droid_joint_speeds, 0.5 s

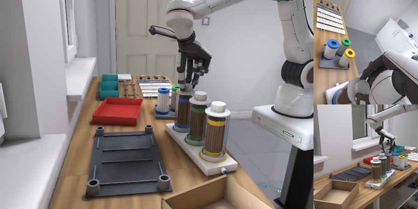R joints 2 21 90 -64 123 102, 524 -112 222, 0 1 -100, -81 -58 -1, 33, tips 27 38 176, 34 93 178, 8 91 177, -15 61 79, -31 59 72. Torso joints 468. Base. Camera 1005 759 484, -35 -87 -33, -93 37 3

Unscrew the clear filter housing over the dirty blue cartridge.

[-0.13, -0.60, 0.74, 0.02, -1.26, -0.61, 0.87, 0.000, 0.000, 0.000, 0.000, 0.000, 0.000, 0.000, 0.000, 0.000, 0.000, 0.000, 0.000, 0.000, 0.000, 0.000, 0.000, 0.000, 0.000, 0.000]
